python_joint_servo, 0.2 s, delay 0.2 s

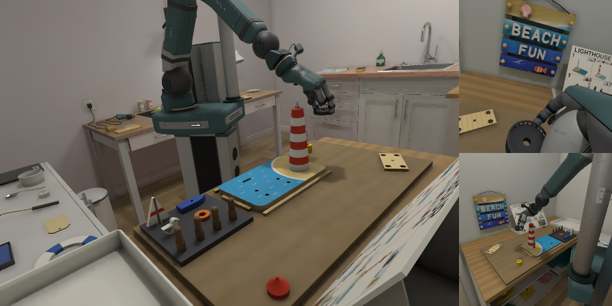R joints -73 16 120 0 38, 194 539 1062, -29 32 -90, 73 68 1, 33, tips 15 12 124, 15 77 126, 6 44 64. Torso joints 670. Base. Camera 1003 603 1239, -86 -39 -34, -37 92 -12
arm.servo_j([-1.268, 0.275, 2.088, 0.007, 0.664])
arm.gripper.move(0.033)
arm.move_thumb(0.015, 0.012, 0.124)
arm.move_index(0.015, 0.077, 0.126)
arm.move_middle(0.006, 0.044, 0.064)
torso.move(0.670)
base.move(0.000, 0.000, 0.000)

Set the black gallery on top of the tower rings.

arm.servo_j([-1.175, 0.085, 2.134, 0.160, 0.662])
arm.gripper.move(0.018)
arm.move_thumb(0.016, 0.026, 0.123)
arm.move_index(0.016, 0.064, 0.124)
arm.move_middle(0.006, 0.045, 0.063)
